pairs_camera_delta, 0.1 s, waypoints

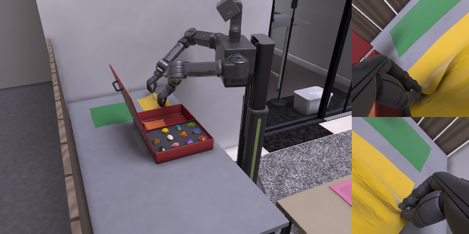R -165 -177 2094, 1 86 50, -93 20 -32, 0, tips 13 32 104, 21 38 104, 3 39 105, -11 39 102, -23 40 92. L -86 -74 1914, 1 86 50, 93 -19 32, 0, tips 14 -32 105, 21 -41 105, 3 -39 105, -11 -39 102, -23 -39 92. Base. Camera 951, -2 -86 -51

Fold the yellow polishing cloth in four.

R: position x=+0 y=-1 z=+0 rotation rx=+0.1 ry=+0.2 rz=+0.3 thumb thumb_x=+2 thumb_y=+18 thumb_z=-7 index index_x=-5 index_y=-9 index_z=-4 middle middle_x=+1 middle_y=-5 middle_z=-2 ring ring_x=+0 ring_y=+1 ring_z=+0 little little_x=-1 little_y=+0 little_z=+0 | L: position x=+0 y=-1 z=-1 rotation rx=-0.1 ry=+0.0 rz=-0.1 thumb thumb_x=+1 thumb_y=-20 thumb_z=-8 index index_x=-5 index_y=+11 index_z=-5 middle middle_x=+0 middle_y=+4 middle_z=-2 ring ring_x=+0 ring_y=+0 ring_z=+0 little little_x=+0 little_y=+0 little_z=+0 | base forward=+0 left=+0 turn_left=+0.0
